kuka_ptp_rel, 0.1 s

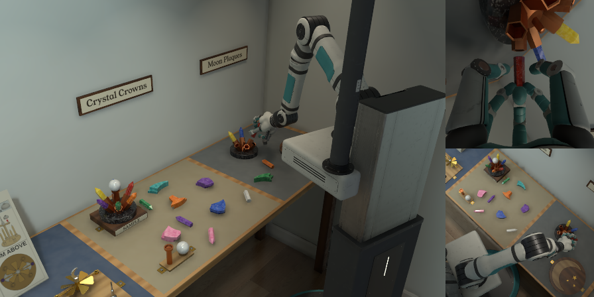R joints 10 55 112 -11 -44 5, 704 -81 913, 84 -2 -55, 55 -4 84, 33, tips 0 -41 147, 38 -12 147, 9 9 145, 12 -17 103, -12 -6 145. Torso joints 798. Camera -797 1010 1776, 76 -45 -47, -51 -86 1

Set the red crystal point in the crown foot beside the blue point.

PTP_REL {A1 -0.18, A2 0.27, A3 0.00, A4 0.27, A5 -0.26, A6 -0.13}
GRIP(18.7)
